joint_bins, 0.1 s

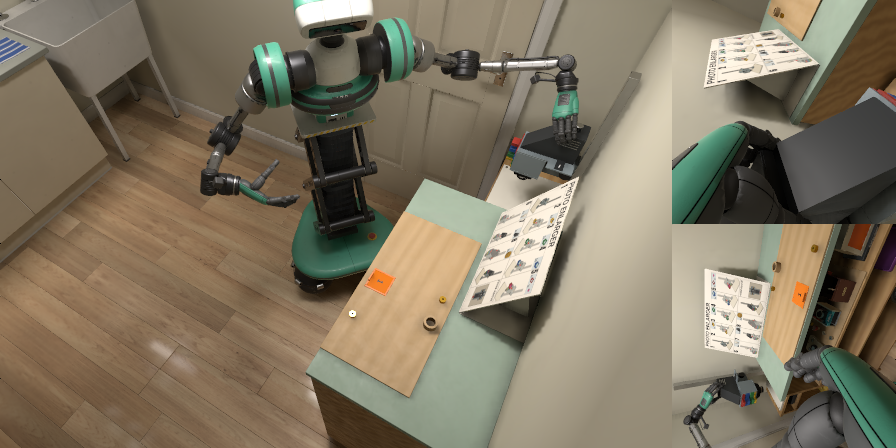R joints -10 37 30 114 115 -89 65, 347 -249 1103, -22 96 16, 71 27 -65, 96, tips 15 -12 123, 21 106 124, 4 106 125, -13 107 122, -28 104 102. L joints -5 61 48 66 86 -83 -98, 366 708 1020, 36 32 -88, -68 73 -2, 73, tips 15 -5 126, 20 -93 127, 4 -92 126, -13 -92 123, -27 -95 107. Torso joints 317. Base. Camera 1231 -314 2064, -57 14 -81, 29 96 -4

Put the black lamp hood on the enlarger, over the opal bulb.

128 128 128 128 128 128 128 255 128 128 128 128 128 128 128 128 128 128 128 128 128 128 128 128 128 128 128 128 128 128 167 128 141 127 128 123 127 128 124 128 128 126 128 128 128 128 128 128 128 128
